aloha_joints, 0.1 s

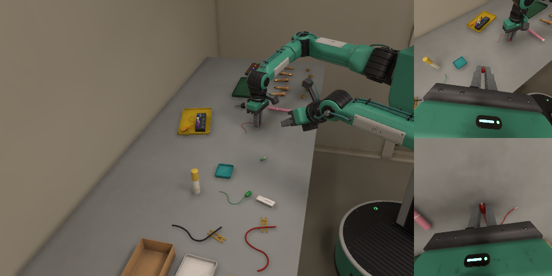R joints 119 93 -125 111 86 -84 89, 428 -556 14, -1 0 -100, 95 32 -1, 13. L joints 97 7 -88 87 101 -40 157, 573 -246 216, 9 -79 -61, -97 7 -23, 9. Torso joints 537. Camera 1309 458 832, -43 -71 -55, -83 55 -7
[1.689, 0.127, -1.542, 1.517, 1.764, -0.702, 2.747, 0.08, 2.070, 1.626, -2.188, 1.932, 1.506, -1.472, 1.559, 0.12, 0.537]

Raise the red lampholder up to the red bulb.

[1.689, 0.127, -1.542, 1.517, 1.764, -0.702, 2.748, 0.00, 2.074, 1.628, -2.180, 1.933, 1.509, -1.484, 1.558, 0.00, 0.537]
